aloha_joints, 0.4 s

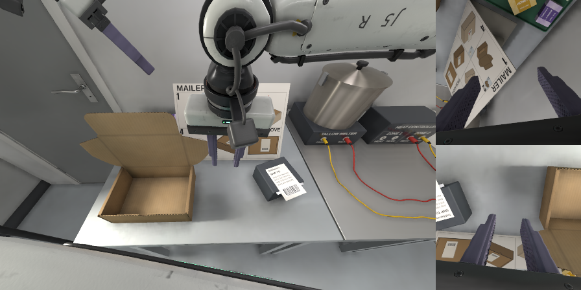R joints 115 10 -93 106 -71 85 -90, 350 24 1085, 10 1 -100, -8 100 0, 40. L joints 112 58 -82 84 106 -88 -12, 552 290 1216, 37 -34 -87, 68 73 0, 92. Torso joints 403. Base. Head 9 49. Camera 147 12 1370, 65 10 -75, 15 -99 0
[1.952, 1.007, -1.426, 1.473, 1.855, -1.538, -0.205, 0.72, 2.012, 0.183, -1.615, 1.857, -1.239, 1.490, -1.569, 0.31, 0.403, 0.000, 0.000, 0.000, 0.150, 0.852]

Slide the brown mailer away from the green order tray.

[1.951, 1.008, -1.426, 1.473, 1.856, -1.537, -0.206, 0.72, 1.938, -0.056, -1.701, 1.800, -1.419, 1.361, -1.460, 0.31, 0.403, 0.000, 0.000, 0.000, 0.150, 0.851]
